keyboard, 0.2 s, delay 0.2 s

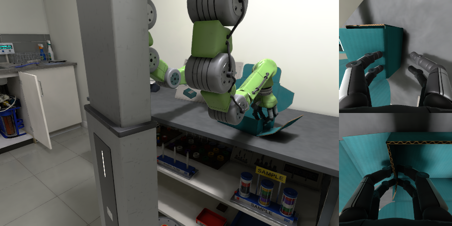R 441 368 911, 24 96 17, -62 1 79, 0, tips 18 -5 146, 18 8 145, -18 7 146, -18 -5 145. L 291 336 1106, 34 82 -45, -50 57 66, 60, tips 19 40 147, 18 -36 146, -18 -37 146, -18 40 147. Base. Camera 421, 0 34 94, 100 0 0

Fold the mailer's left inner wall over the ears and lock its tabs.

R> ring 0 -1 1 L> d8 f3 s11 i5 j4 z6 index 0 -1 -1
